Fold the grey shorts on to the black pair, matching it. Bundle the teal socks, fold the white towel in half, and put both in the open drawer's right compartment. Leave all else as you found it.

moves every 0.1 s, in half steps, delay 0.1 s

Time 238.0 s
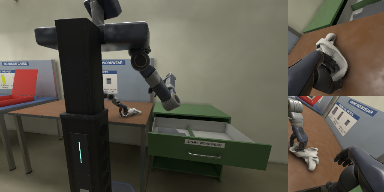C510 R520541503475594524432466565057t515511625i521583625m504583626r487584622l473585610e541537410 L450594504501600501419501441023t515472625i521434625m504433625r488434622l472430610e355533462

Lt500496500i500505500m500504501r500506500l500506500
Lt500496500i500505500m500504501r500506500l500506500
Lt500496500i500505500m500504501r500506500l500506500
Lt500495500i500506500m500504501r500506499l500506500
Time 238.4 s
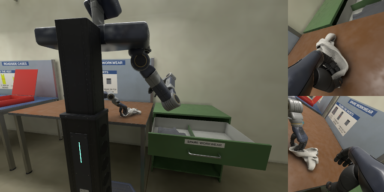C510 R520541503475594524432466565057t515511625i521583625m504583626r487584622l473585610e541537410 L450594504501600501419501441013t515467624i521440626m504439625r488440622l472437610e355533462

Li500506500m500504501r500506499l500506500
Lt500495500i500506500m500504501r500506500l501507500
Lt500495500i500507500m500504501r500505500l501507499
Lt500493500i500507499m500504501r500506500l500507499
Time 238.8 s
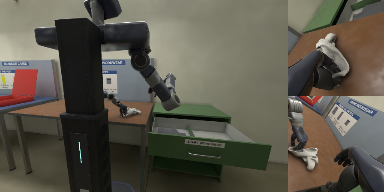C510 R520541503475594524432466565057t515511625i521583625m504583626r487584622l473585610e541537410 L450594504501600501419501441005t515464625i521445626m504444625r487446622l472444610e355533462

Lt500496499i500504499m500505500r500506499
Lt500490497i500506498m500501499
Lt502474491i499514495m501505498
Lt504460482i498520491m501508496
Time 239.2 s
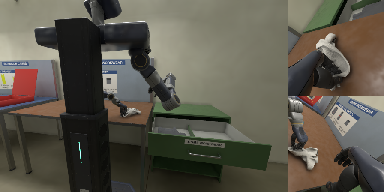C510 R520541503475594524432466565057t515511625i521583625m504583626r487584622l473585610e541537410 L450594504501600501419501441002t515466626i521448626m504448625r487452622l472451609e355533462

Lt505455477i497523489m501510495
hold
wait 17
L497496497
L499482498
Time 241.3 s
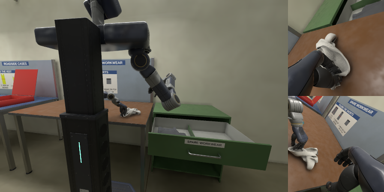C510 R520541503475594524432466565057t515511625i521583625m504583626r487584622l473585610e541537410 L449594504500600501419501441000t515463626i521447626m504448625r487452622l472451609e355533462

L501466502498500501500
L504454502
L504450502
L503450503
